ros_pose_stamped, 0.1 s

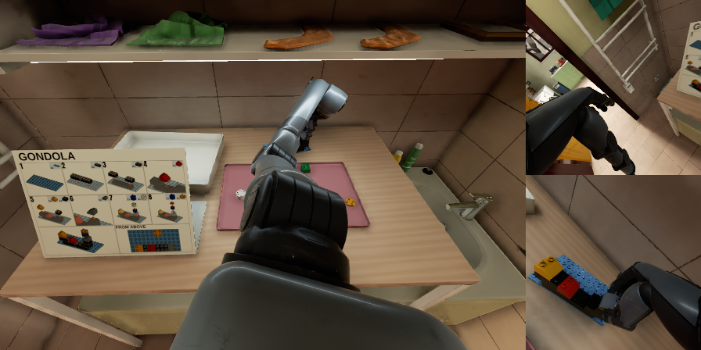R 104 -863 80, 1 1 -100, 54 -84 0, 25, tips 17 25 124, 25 67 125, 6 67 124, -13 42 57. L 552 88 348, 0 0 -100, -100 0 0, 96, tips 17 13 122, 29 -106 123, 6 -107 125, -18 -107 121. Base. Head -75 45. Camera 72 -78 595, 19 -69 -70, -96 -27 0
right_pose: {position: {x: 0.1035, y: -0.8635, z: 0.0797}, orientation: {x: -0.960, y: -0.281, z: -0.009, w: 0.005}}
right_gripper: {position: 0.0254}
right_thumb: {thumb_x: 0.0170, thumb_y: 0.0250, thumb_z: 0.1235}
right_index: {index_x: 0.0253, index_y: 0.0669, index_z: 0.1247}
right_middle: {middle_x: 0.0056, middle_y: 0.0670, middle_z: 0.1243}
right_ring: {ring_x: -0.0135, ring_y: 0.0422, ring_z: 0.0568}
left_pose: {position: {x: 0.5516, y: 0.0876, z: 0.3480}, orientation: {x: 0.707, y: -0.707, z: 0.000, w: 0.001}}
left_gripper: {position: 0.0960}
left_thumb: {thumb_x: 0.0169, thumb_y: 0.0127, thumb_z: 0.1220}
left_index: {index_x: 0.0291, index_y: -0.1060, index_z: 0.1235}
left_middle: {middle_x: 0.0056, middle_y: -0.1069, middle_z: 0.1246}
left_ring: {ring_x: -0.0180, ring_y: -0.1070, ring_z: 0.1210}
base: {forward: 0.0000, left: 0.0000, turn_left: 0.000}
head: {pan: -1.302, tilt: 0.779}

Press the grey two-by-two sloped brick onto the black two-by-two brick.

right_pose: {position: {x: 0.1041, y: -0.8636, z: 0.0787}, orientation: {x: -0.960, y: -0.281, z: -0.009, w: 0.007}}
right_gripper: {position: 0.0109}
right_thumb: {thumb_x: 0.0199, thumb_y: 0.0536, thumb_z: 0.1138}
right_index: {index_x: 0.0244, index_y: 0.0513, index_z: 0.1199}
right_middle: {middle_x: 0.0056, middle_y: 0.0525, middle_z: 0.1186}
right_ring: {ring_x: -0.0133, ring_y: 0.0414, ring_z: 0.0573}
left_pose: {position: {x: 0.5516, y: 0.0866, z: 0.3485}, orientation: {x: 0.707, y: -0.707, z: 0.000, w: 0.000}}
base: {forward: 0.0000, left: 0.0000, turn_left: -0.001}
